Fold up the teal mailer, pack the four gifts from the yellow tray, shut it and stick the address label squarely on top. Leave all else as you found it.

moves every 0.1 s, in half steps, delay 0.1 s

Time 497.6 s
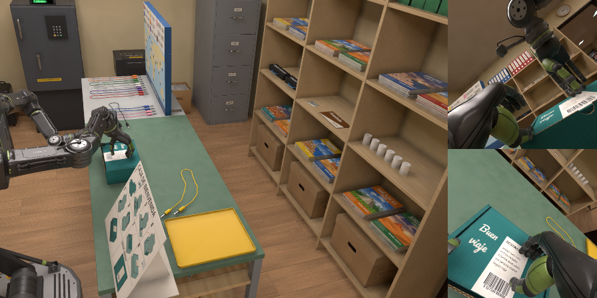C531 R397739617483598492592519535049t515515624i521579625m504579626r488580622l472582610e384688535 L375734641583546530457589484040t515481624i521425626m504426625r488425621l473423610e273704670

R506474490497500504500e505478493 L489454528t500543494i500471499m500476501r500471500l500478495
R495456471500496500500i500507499m499503500e521458470 L486446538t500539490i500476498m500478500r500479500l500484494
R481444449503490496500i500486501m500495499e532454448 L482450545502500499500t500528490m500484499l500488494
R471446434502486495500i500481501m500493498 L476454550503500496500t499516492r500495500l499493497
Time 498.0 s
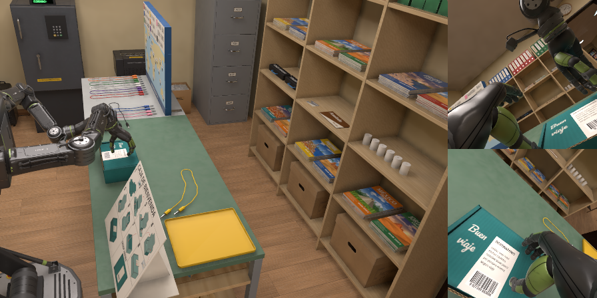C531 R398733614483598492591519537064t515515624i521599624m504587627r488580622l472582610e386683532 L374726648583547530456588483096t519521619i521396625m504400626r488397622l473402606e268696672

R468450427504484494500i500484500m500493498 L476456555t499504498l499494497
R469454424504482494500i500492500m500496499 L479456562501500497500t498488506
R470454421504482494500 L480456568501500497500t498483508
R470452417504482494500 L480456568t498485507
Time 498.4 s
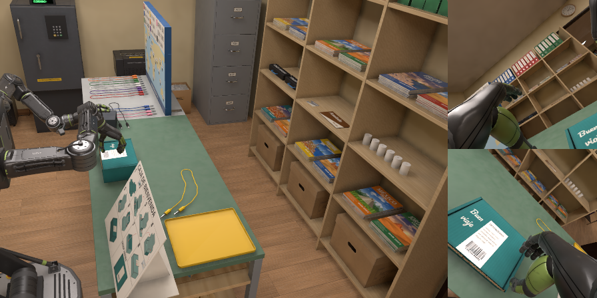C531 R392723598489599493587513548050t515514624i521580625m504580625r488580622l472582610e393678517 L369717661584545530458589484096t517524618i521394624m504394625r488393622l472395602e257685671

R470456421504482496500e513480424 L479460562501500497500
R479472450503488496500e506484454 L486472538
hold
R499496498
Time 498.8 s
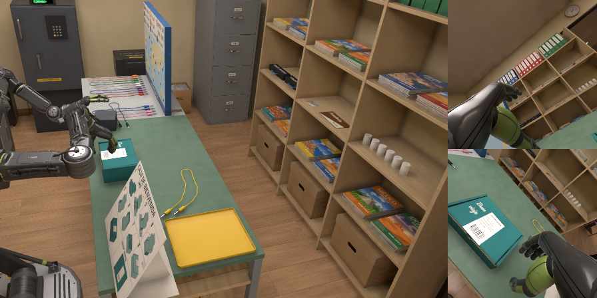C531 R387716586494600495582508557050t515514624i521579625m504579625r488580622l472582610e396674502 L365710672585544530459590485096t515513623i521394624m504394625r488393622l472395602e250676669

hold
hold
hold
L497496495
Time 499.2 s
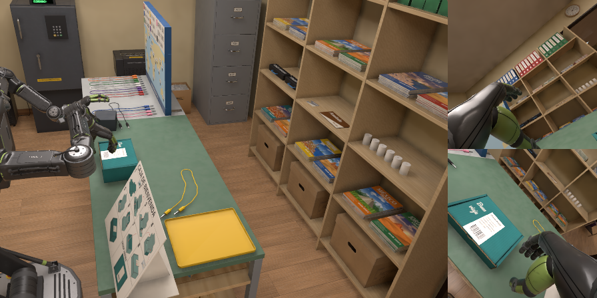C531 R387716586493600495582509557050t515514624i521579625m504579625r488580622l472582610e396674502 L366710672585544530459590484096t515513623i521394624m504394625r488393622l472395602e250676669

R498496496 L497496495
hold
hold
hold
hold
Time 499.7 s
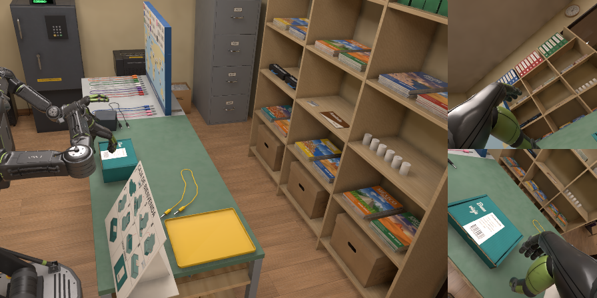C531 R387715586493600495582509557050t515514624i521579625m504579625r488580622l472582610e396674502 L366710671585544530459590484096t515513623i521394624m504394625r488393622l472395602e250676669

L503498501
L508498507497502499500
L515498513493504499500
L521498519490504498500
L527498527488504499500
